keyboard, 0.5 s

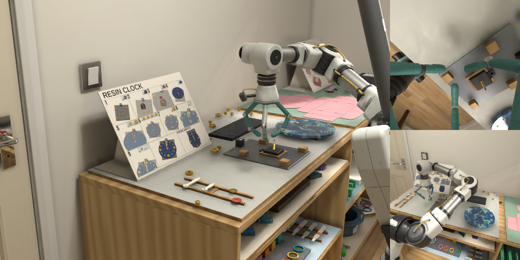R 232 496 1415, 3 100 3, 22 -3 98, 38, tips 0 -26 167, 22 13 167, -22 13 167. Base. Camera 1418, 0 30 95, 100 0 0

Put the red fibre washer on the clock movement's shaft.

> a48 f20 s108 k1 q3 j1 thumb 0 -1 1 index 1 1 0 middle -1 1 0
